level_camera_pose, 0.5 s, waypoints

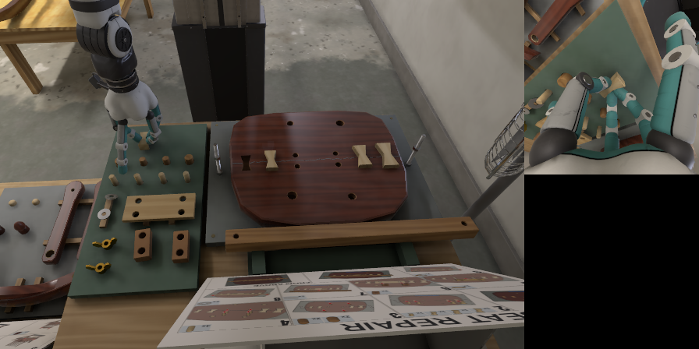R -272 553 539, -1 100 0, 100 1 8, 10, tips 0 -14 146, 99 -32 140, 6 10 146, -7 11 145, -98 -32 141. Base. Camera 1435, 0 79 61, 100 -1 0
R432638385499600500600501508010t500500500i500500500m500500500r500500500l500500500 B500500500

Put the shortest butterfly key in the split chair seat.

R434618385500600499599500490000t500510495i491503505m498492496r502494497l507502504
